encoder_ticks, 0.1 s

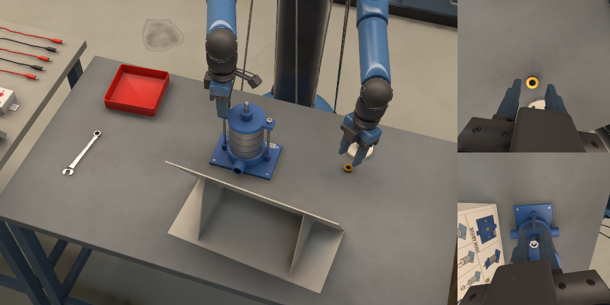R joints -20 14 86 0 -100 103, 500 -65 185, 0 0 -100, -99 -12 0, 21. L joints 15 1 81 9 -75 -51, 458 282 67, 16 -12 -98, -56 -83 0, 42. Torso joints 845. Base. Camera 1539 325 1426, -57 -21 -79, -32 95 -1
1825,2213,3026,2051,907,3216,21,2220,2060,2968,2153,1198,1463,42,845,0,0,2048

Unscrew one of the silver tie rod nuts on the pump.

1824,2211,3028,2050,908,3512,0,2220,2060,2968,2153,1198,1463,42,845,0,0,2048
